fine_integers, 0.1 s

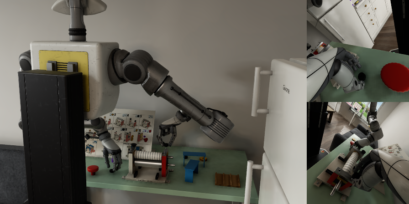R 458 -226 167, -1 4 -100, -21 98 5, 16, tips 16 34 134, 26 67 135, 6 66 135, -11 47 60. L 359 38 32, -1 -2 -100, 31 95 -3, 40, tips 14 -23 134, 26 -79 135, 7 -79 135, -11 -44 72. Base. Camera -944 -721 707, 91 37 -21, 38 -93 1
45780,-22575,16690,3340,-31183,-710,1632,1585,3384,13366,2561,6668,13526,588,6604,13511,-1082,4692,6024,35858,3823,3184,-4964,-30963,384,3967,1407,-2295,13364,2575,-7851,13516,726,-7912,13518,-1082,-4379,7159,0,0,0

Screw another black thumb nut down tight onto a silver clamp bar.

45838,-22675,16462,3311,-31228,-632,134,1672,5111,12777,2396,5755,13222,585,5820,13187,-1081,4698,6022,35838,3839,3186,-4962,-30965,384,3985,1439,-2303,13363,2572,-7856,13514,723,-7891,13454,-1082,-4377,7123,1,5,0
